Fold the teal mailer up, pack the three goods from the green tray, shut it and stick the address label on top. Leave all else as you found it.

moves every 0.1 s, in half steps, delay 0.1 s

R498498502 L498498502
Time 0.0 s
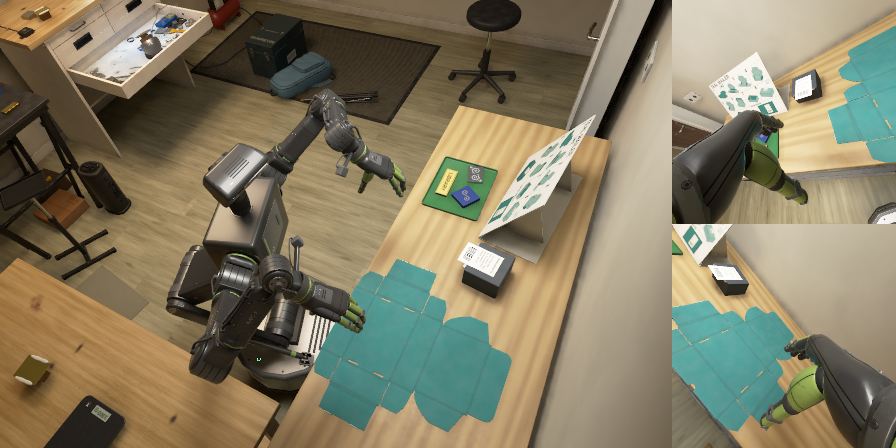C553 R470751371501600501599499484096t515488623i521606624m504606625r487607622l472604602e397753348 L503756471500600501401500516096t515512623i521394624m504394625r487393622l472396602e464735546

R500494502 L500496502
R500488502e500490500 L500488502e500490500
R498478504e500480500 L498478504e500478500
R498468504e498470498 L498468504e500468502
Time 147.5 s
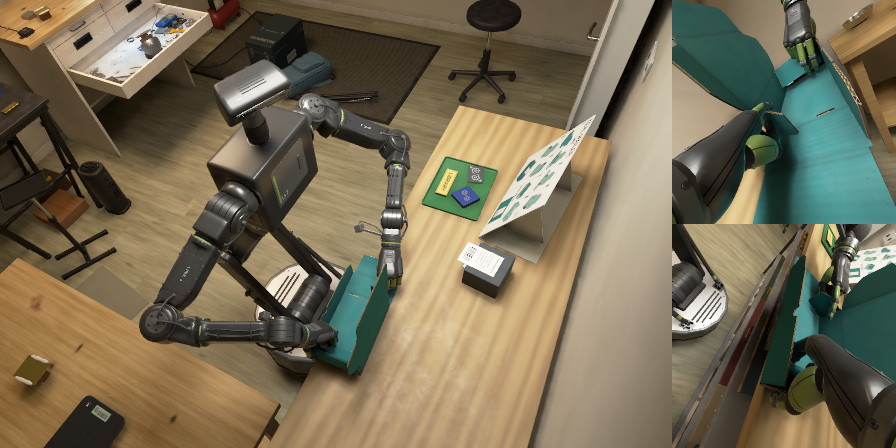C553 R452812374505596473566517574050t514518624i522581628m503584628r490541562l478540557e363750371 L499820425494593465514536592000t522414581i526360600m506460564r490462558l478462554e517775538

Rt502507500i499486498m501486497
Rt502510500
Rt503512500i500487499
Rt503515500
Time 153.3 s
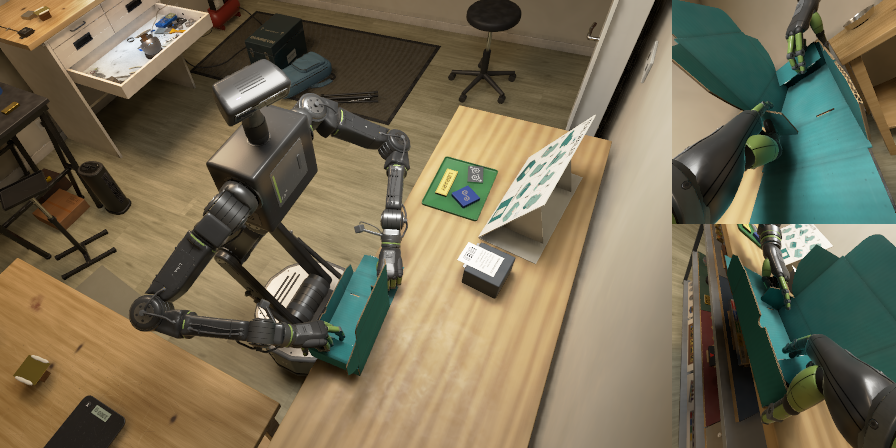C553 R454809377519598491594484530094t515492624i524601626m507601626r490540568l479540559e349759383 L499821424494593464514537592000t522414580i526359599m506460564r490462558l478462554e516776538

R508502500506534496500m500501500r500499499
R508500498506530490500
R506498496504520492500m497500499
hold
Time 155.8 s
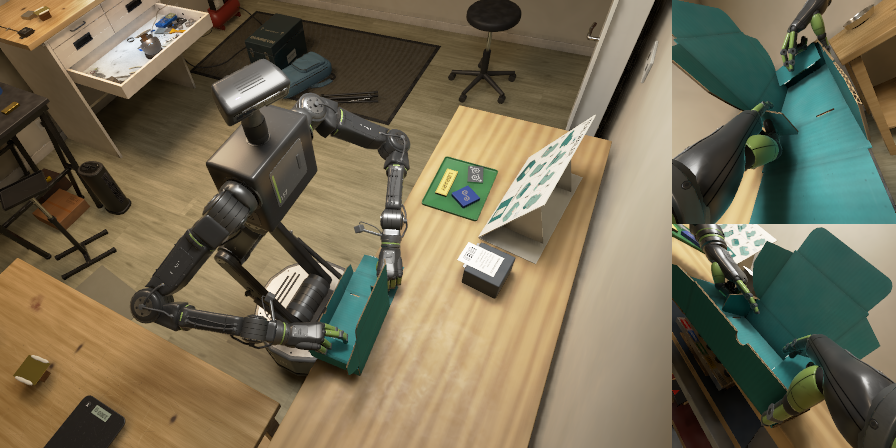C553 R457808378541591498591459502096t514490624i524601626m506601625r490540566l479540559e343766393 L499821424494593464514537592000t522414580i526359599m506460564r490462558l478462554e516775538

Rr501501501
Rt501505501
Rt501503501i500496500m500495500r500500501
Rt500501501r499499501
Ri500496500
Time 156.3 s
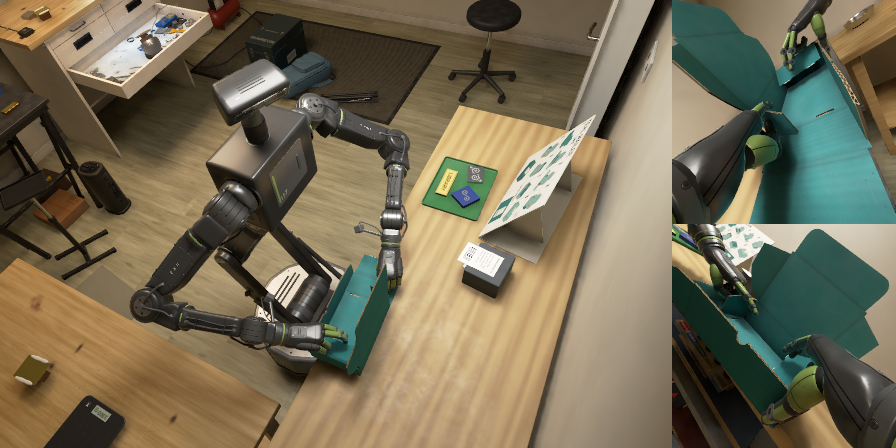C553 R457808377541591498591459501093t515491624i524598626m506599625r491541566l479540559e343766394 L499821424494593464513537592000t522414580i526359599m506460564r490462558l478462554e516775538

Ri500497500m500496500
Rt500506502i500499500m500498500r500500501
Rt500520504i500494501m500492500r500500498l500500498
Rt501536503i499486501m500486499r500500497
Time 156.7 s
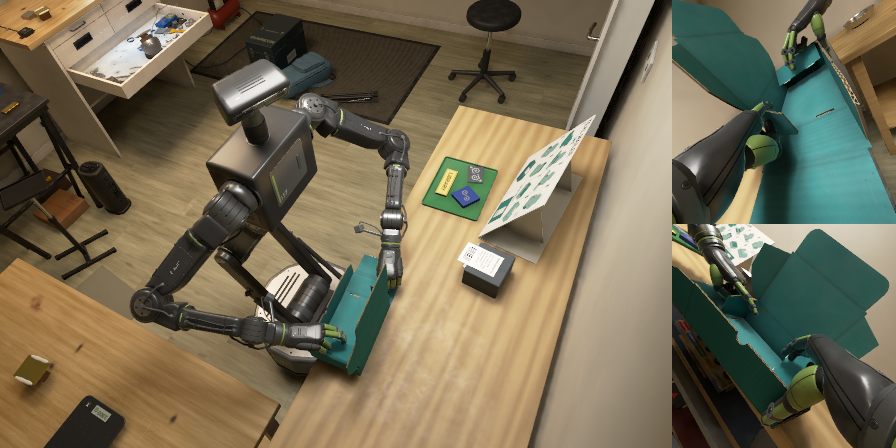C553 R457808377541591498591459502086t515493624i523594626m506593625r490541565l479540559e343766394 L499821424494593464513537592000t522414580i526359599m506460564r490462558l478462554e516775538

Rt502546500i499481501m500482498r500500497l501500497
Rt502532498i499487500r500500497
Rt501517494i500491498m499487497r500500497l501501498
Rt501512495i500494498m500492499r500500497l500500498
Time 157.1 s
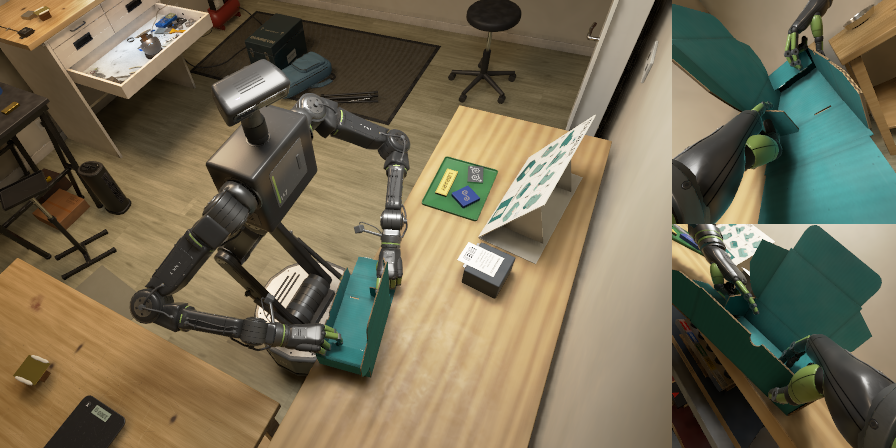C553 R457808377541591499591459502041t515521627i522575626m506577624r490541562l479540556e343766393 L499821424494593464514537592000t522414580i525359599m506460564r490462558l478462554e516775538

Rt500509495m500495500r500500497l500500498
Rt500517495i500486498m500485500l500500498
Rt499514497i501489499m500487500r500501497l500501498
R502500502t499511499i501494500m500490500l500501498
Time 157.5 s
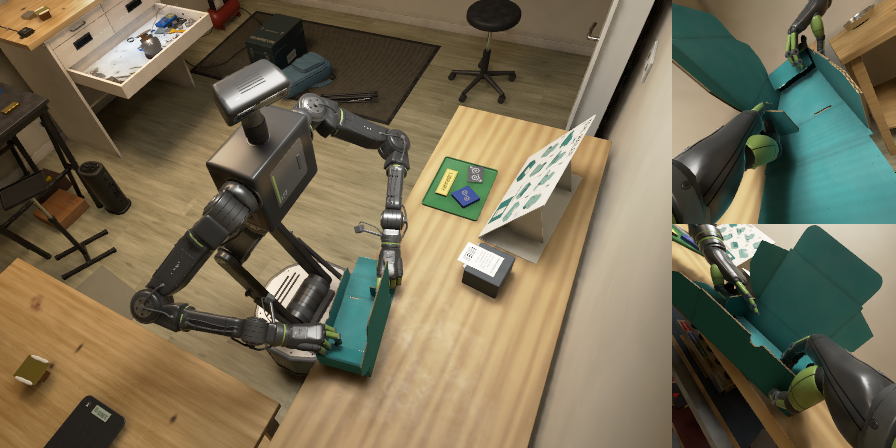C553 R458808378541591499591459502033t515520624i523565624m507570625r490542560l479540554e344766393 L499821424494593464513537592000t522414580i525359599m506460564r490462558l478462554e516775538

R502502502498502500500t500505500i500501501r500501497l500501498
R502504502498502502500t501500500i500503500m499500500r500500499l501500500
R504506500496502504500t501500500i500502500r500499501l501500501
R504506500496502504500t501501500i501500500m500499500r500499503l500499503
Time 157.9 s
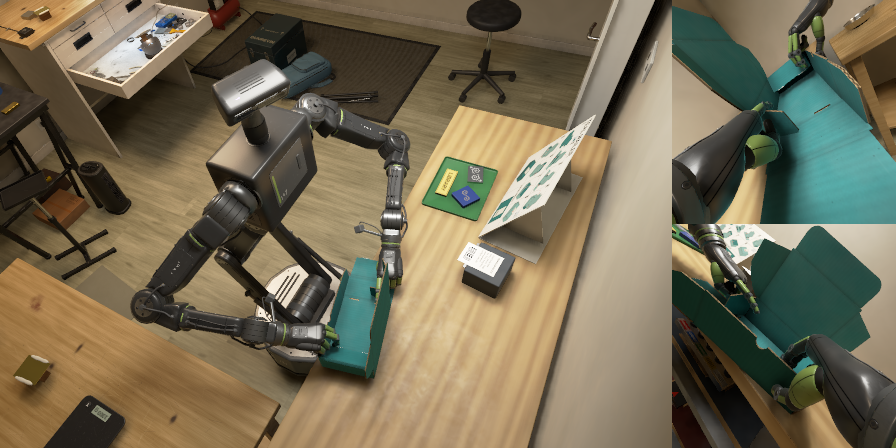C553 R458809378540592497592460501022t515527624i523564624m506564624r490542558l479541552e344767394 L499821424494593464513537592000t522414580i525359599m506460564r490462558l478462554e516775538

Rt501500500i500500501r500499503l500499503
Rr500499503l500499503
Rr500499503
Rl501500502
R502502502500500504500t500500501
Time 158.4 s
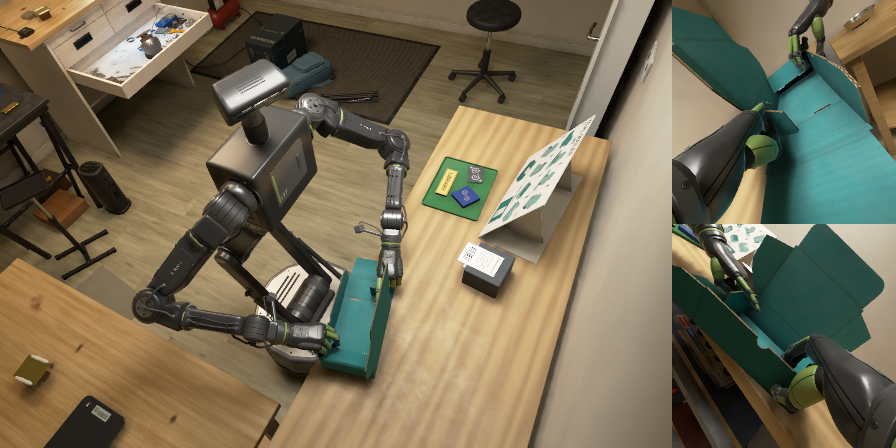C553 R458809377540592495592460501022t515527624i523564625m507564625r490541561l478540556e344768394 L499821424494593464513537592000t522414580i525359599m506460564r490462558l478462554e516775538

R500502504500496514500t500495501i501505500m500505501l500500502
R500500506500494526500t500487501i501514501m500514501r500499503
R500498502500494532500t500483500i500520500m500518501r500499503l500500502
R498496498498492532500t500486500m500518500r500499503
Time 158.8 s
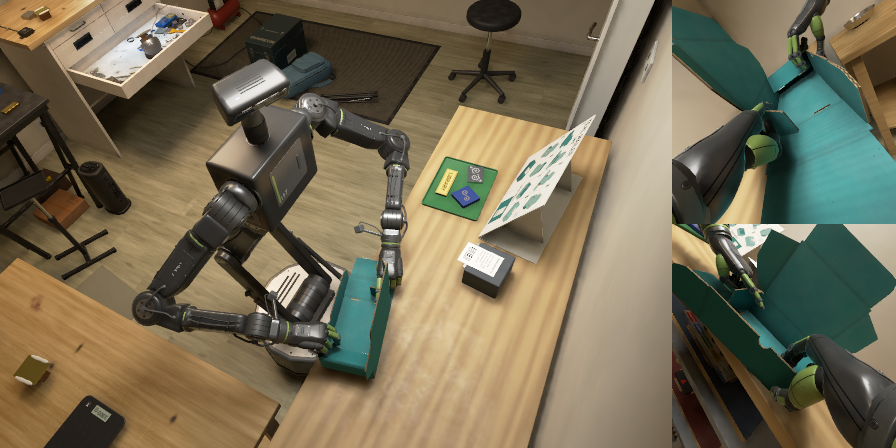C553 R457809378530595496595470503033t515522625i524570626m507569625r490540562l478540558e346766390 L499821424494593464513537592000t522414580i525359599m506460564r490462558l478462554e516775538

R496496498498486526500m499513499r500500503
R496496496498482518500m499508499r500501503l500499501
R494498494498476508500i500501500m500501500
R492498492500470502500
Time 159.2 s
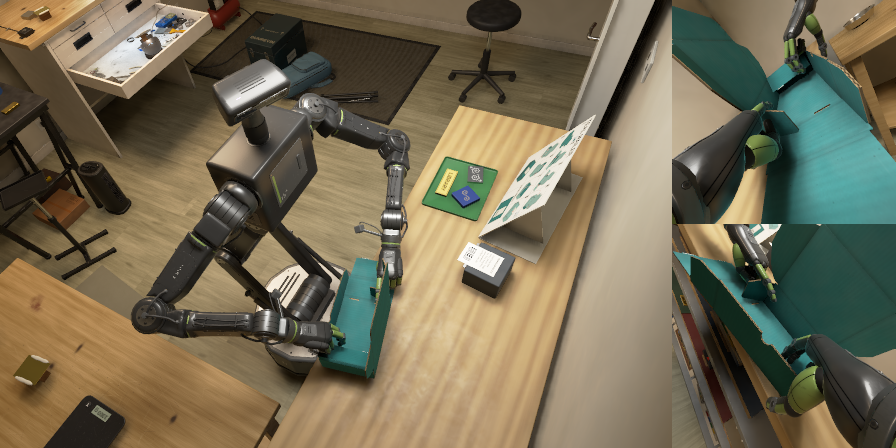C553 R455809377511599496598490515064t515508625i523585625m506589625r490540566l478539560e352755379 L499821424494593464514537592000t522414580i525359599m506460564r490462558l478462554e516775538

R492498490500468500500m500497500r500500499
R494498490500468500500m500497500r500500499
R496500490500468500500m500497500
R498500490500468500500m500497500e522484480
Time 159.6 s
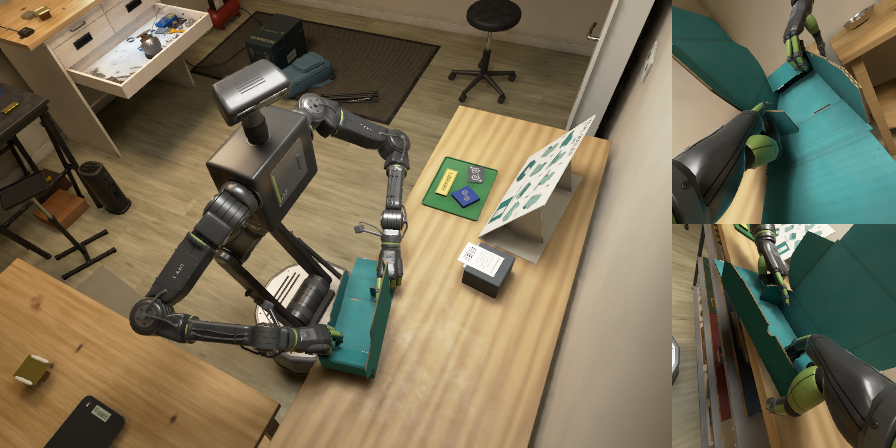C553 R454809375511599499592490539064t515508625i523585626m506587625r490540566l478539560e355752376 L499821424494593464513537592000t522414580i525359599m506460564r490462558l478462554e516775538

R498498488500466500500e524480478
R498498486500466500500m500497500e528482478
R500500486500464498500
R502500486500464498500
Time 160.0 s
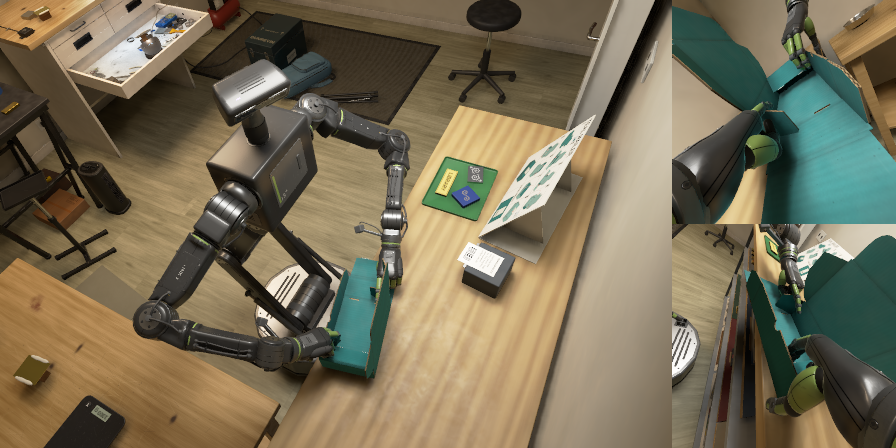C553 R453809372511599502579490561063t515508625i523585626m507587626r490540566l478539560e361749371 L499821424494593464513537592000t522414580i525359599m506460564r490462558l478462554e516775538

R504500486500466500500
R506500488500468500500
R506500492500470498500
R506502492500474496500m499497499
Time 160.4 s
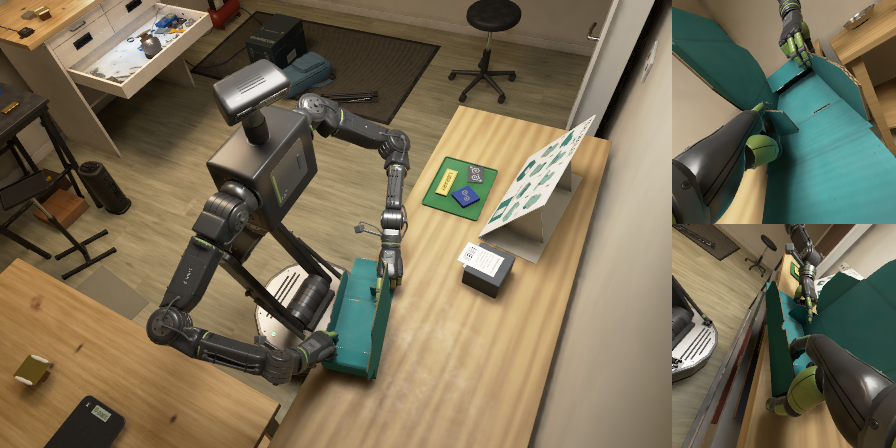C553 R454809369511599506561489579064t515508625i523587625m507586626r490541566l478539560e368757370 L499821424494593464514537592000t522414580i525359599m506460564r490462558l478462554e516775538

R504504492504478494500i501498500m499497499r499499501
R502506494510484494500i501497500
R500506496510492494500
R498506498508498496500i501497500
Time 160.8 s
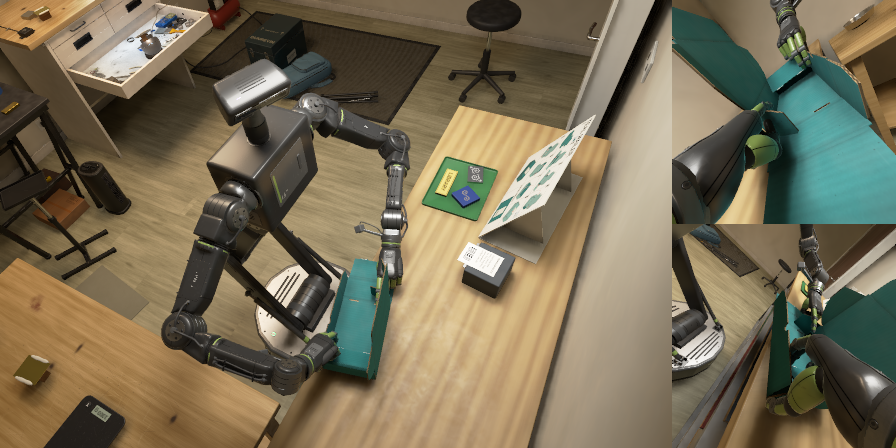C553 R455809368515598512548482586063t515508625i523586625m506584625r490540565l478539560e373763371 L499821424494593464514537592000t522414580i525359599m506460564r490462558l478462554e516775538

hold
Ri502498500
Rm500500501r501500502
hold
Rt500494499i502505500m500508500
R498506500500506502500t500490500i502511501m500514500r500499502
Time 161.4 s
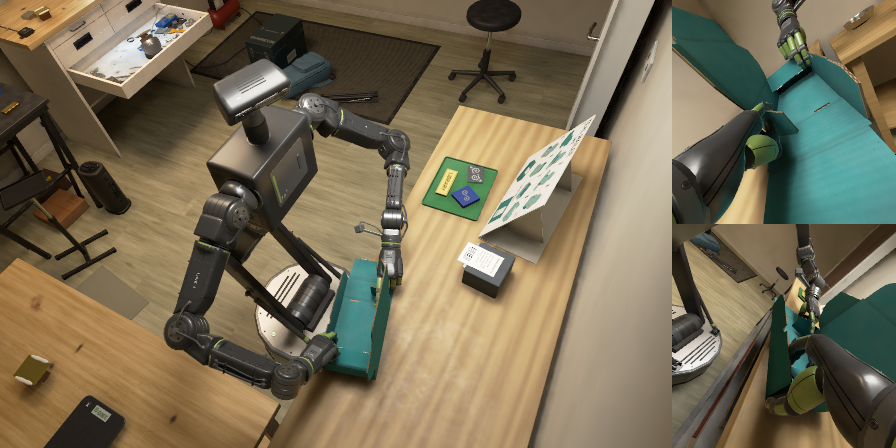C553 R455809368517598514547479586062t515508625i524585625m506584625r490540566l478539560e373763371 L499821424494593464514537592000t522414580i525359599m506460564r490462558l478462554e516775538

R498506502500514504500i502512500
R500506502498518504500t500495500i501510499m500505500
R500506502498522506500i499502499
R502508504498528506500i498499500e474474500
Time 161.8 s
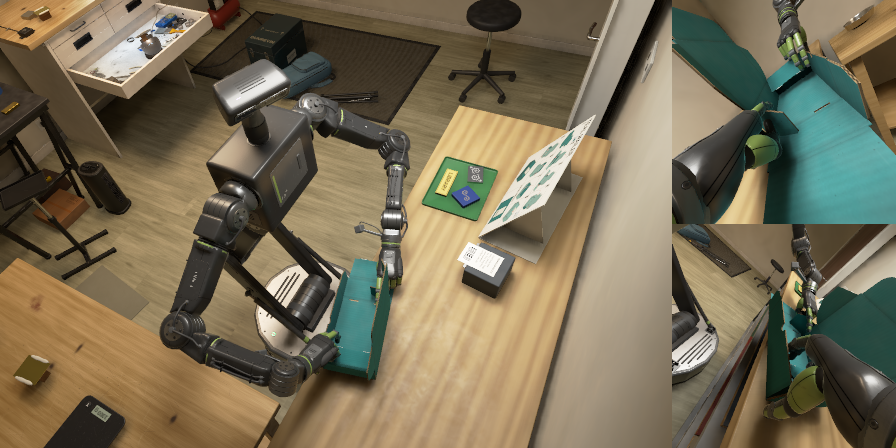C553 R455809368517598511554481582085t515498625i526598625m506597625r490540566l478539560e370761371 L499821424494593464514537592000t522414580i525359599m506460564r490462558l478462554e516775538

R504508504498534504500i499497500r500499501
R504508502500536504500i499498500
R504508502502538502500r500499501
R504508502500540500500
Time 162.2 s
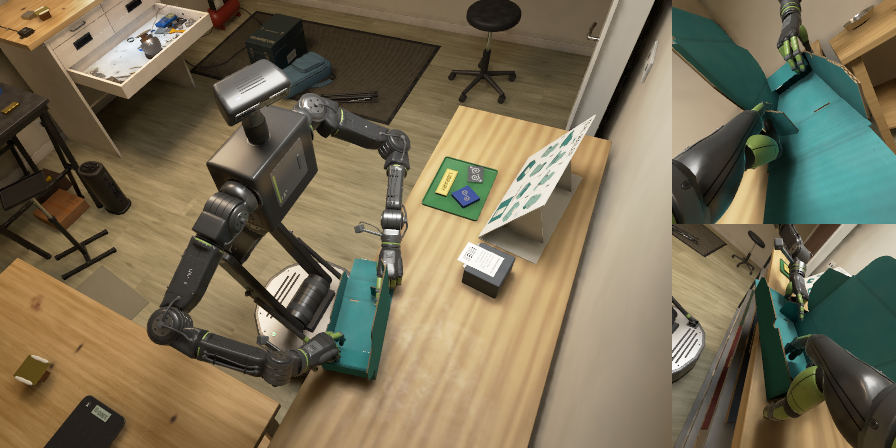C553 R457809369516599505571485568083t515498625i524596625m506596625r490540566l478539560e365754371 L499821424494593464513537592000t522414580i525359599m506460564r490462558l478462554e516776538

R504508500498540500500
R506510498500538498500m500499500
R506510498500536494500
R504510496500532494500
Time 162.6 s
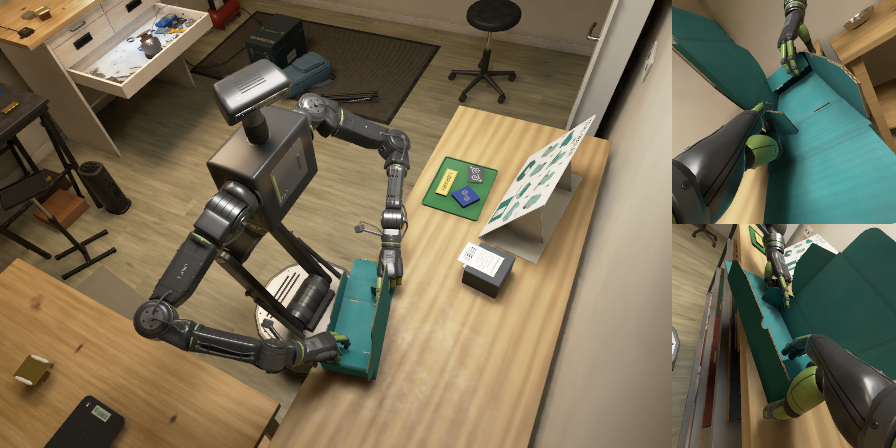C553 R459809369519598498588484544083t515498625i523596625m507597625r490540566l478539560e359745372 L499821425494593464513537592000t522414580i525359599m506460564r490462558l478462554e516776538

R502512496500528494500
R502512494500524494500
R502512492500520494500m497498500r500498502
Rm496498500
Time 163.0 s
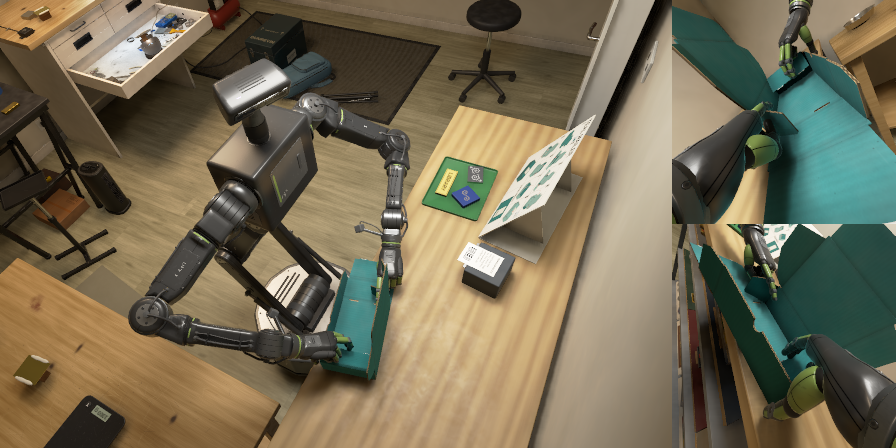C553 R460810369522597492594481529084t515498625i523596625m509597625r490540565l478539560e357745373 L499821425494593464513537592000t522414580i525359599m506460564r490462558l478462554e516776538

Rm496498500
Rm496498500
Rm496498500r500500502
Rt501507500
